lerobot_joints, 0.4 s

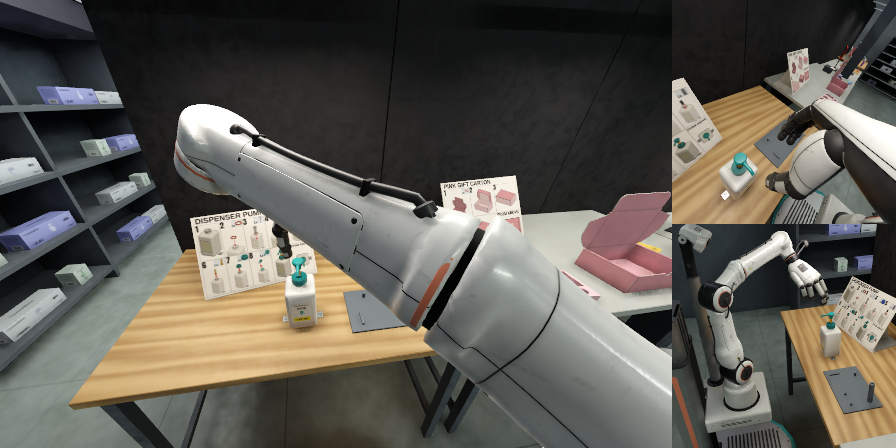R joints -42 -13 94 -82 120 70, 465 148 1083, 27 9 -96, 36 -93 2, 70, tips 22 21 177, 34 110 179, 9 113 178, -14 58 91, -30 56 82. Torso joints 280. Base. Camera 30 144 1374, 87 -13 -48, -14 -99 0
{"j1.pos": -42.1, "j2.pos": -12.7, "j3.pos": 94.0, "j4.pos": -82.0, "j5.pos": 119.6, "j6.pos": 69.9, "grip.pos": 51, "thumb_x.pos": 21.5, "thumb_y.pos": 20.9, "thumb_z.pos": 177.5, "index_x.pos": 34.0, "index_y.pos": 110.0, "index_z.pos": 179.1, "middle_x.pos": 9.0, "middle_y.pos": 113.4, "middle_z.pos": 178.3, "ring_x.pos": -13.9, "ring_y.pos": 58.3, "ring_z.pos": 91.1, "little_x.pos": -30.4, "little_y.pos": 56.0, "little_z.pos": 82.2, "t1.pos": 280.0, "forward.pos": 0.0, "left.pos": 0.0, "turn_left.pos": 0.0}

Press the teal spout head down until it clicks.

{"j1.pos": -45.8, "j2.pos": -22.0, "j3.pos": 102.8, "j4.pos": -81.9, "j5.pos": 115.0, "j6.pos": 80.9, "grip.pos": 59, "thumb_x.pos": 21.6, "thumb_y.pos": 15.0, "thumb_z.pos": 176.6, "index_x.pos": 33.8, "index_y.pos": 117.1, "index_z.pos": 178.0, "middle_x.pos": 9.1, "middle_y.pos": 117.1, "middle_z.pos": 177.7, "ring_x.pos": -13.9, "ring_y.pos": 57.2, "ring_z.pos": 94.3, "little_x.pos": -30.0, "little_y.pos": 56.0, "little_z.pos": 83.4, "t1.pos": 280.0, "forward.pos": 0.1, "left.pos": -0.1, "turn_left.pos": 0.0}
